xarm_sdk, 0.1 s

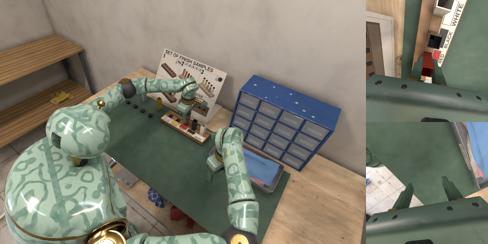R 505 -162 162, -1 0 -100, 100 0 -1, 66. L 608 211 83, 0 -1 -100, -93 -37 0, 20. Base. Camera 137 -433 884, 40 57 -72, 85 -53 5
right.set_servo_cartesian([505.3, -162.1, 161.7, -179.7, -0.1, 89.8])
right.set_gripper_position(512)
left.set_servo_cartesian([608.1, 211.3, 83.3, 179.8, -0.4, -68.6])
left.set_gripper_position(157)
base.move(0.0, 0.0, 0.0)

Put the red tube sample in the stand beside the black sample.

right.set_servo_cartesian([505.3, -162.1, 161.6, -179.7, -0.1, 89.8])
left.set_servo_cartesian([608.8, 211.4, 77.7, 179.8, -0.4, -68.5])
left.set_gripper_position(111)
base.move(0.0, -0.1, 0.0)
